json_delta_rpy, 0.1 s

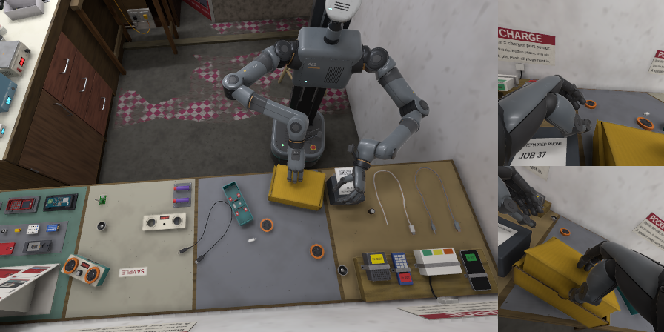R 632 -93 122, 12 13 -98, 99 -6 11, 47, tips 17 16 123, 26 77 125, 6 83 125, -16 82 121. L 718 73 141, 44 -62 -64, -89 -37 -26, 31, tips 17 -23 124, 26 -71 125, 6 -71 125, -15 -71 121. Base. Camera 1001 -238 1097, -36 -7 -93, -12 99 -3

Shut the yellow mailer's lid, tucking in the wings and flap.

{"right": {"position": {"x": -3.8, "y": 0.5, "z": -7.6}, "rotation": {"roll": 0.1, "pitch": 1.7, "yaw": 0.0}, "grip": 0.53, "thumb": {"thumb_x": -0.1, "thumb_y": -2.2, "thumb_z": 0.0}, "index": {"index_x": 0.0, "index_y": 1.2, "index_z": 0.5}}, "left": {"position": {"x": -11.8, "y": 13.0, "z": 11.6}, "rotation": {"roll": -2.2, "pitch": -0.1, "yaw": 3.3}, "grip": 0.28}}
